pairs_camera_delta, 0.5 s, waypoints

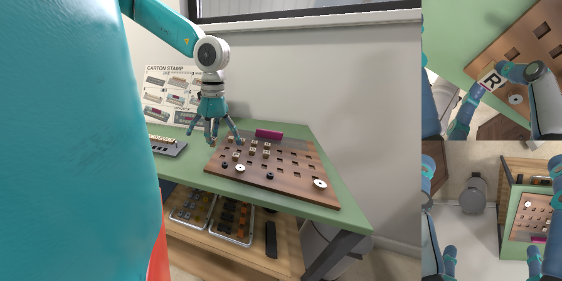R 377 -105 -56, -1 87 50, -50 -43 75, 126, tips 0 -73 123, 72 0 123, 0 72 123, -72 0 123. L 6 -8 424, 1 86 50, 36 -47 81, 18, tips 0 15 123, 81 0 119, 0 -17 123, -78 0 121. Base. Head 60 30. Camera 291, 0 -87 -50

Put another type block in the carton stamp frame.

R: position x=+0 y=+1 z=-1 rotation rx=+0.1 ry=+0.1 rz=-0.2 | L: position x=-124 y=-17 z=+31 rotation rx=-0.2 ry=+0.8 rz=+0.8 grip=-15 thumb thumb_x=+0 thumb_y=-17 thumb_z=-10 index index_x=-7 index_y=+0 index_z=+3 middle middle_x=+0 middle_y=+26 middle_z=-16 ring ring_x=+3 ring_y=+0 ring_z=+1 | base forward=+0 left=+0 turn_left=+0.0 | head pan=-0.3 tilt=+0.0
